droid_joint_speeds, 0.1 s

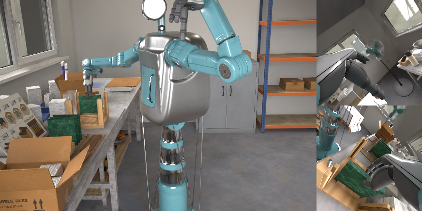R joints 15 68 1 50 101 -95 -104, 323 -607 177, 0 0 -100, 39 92 0, 14, tips 15 33 124, 23 63 125, 6 63 125. L joints -46 76 127 127 65 -115 38, 216 563 631, 40 32 -86, -57 -64 -51, 96, tips 15 12 123, 21 -106 124, 4 -106 125. Torso joints 409. Base. Camera 630 1431 666, -35 -90 -27, -93 37 -3

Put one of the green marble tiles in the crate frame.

[-0.42, 0.39, 0.19, 0.55, 0.49, 0.04, 0.44, 0.81, 0.000, -0.043, 0.001, 0.000, 0.036, 0.010, 0.000, 0.036, 0.010, 0.00, 0.00, 0.00, 0.01, 0.00, 0.00, 0.01, 0.00, 0.000, 0.000, 0.000, 0.000, 0.000, 0.000, 0.000, 0.000, 0.000, 0.002, 0.000, 0.000, 0.00]
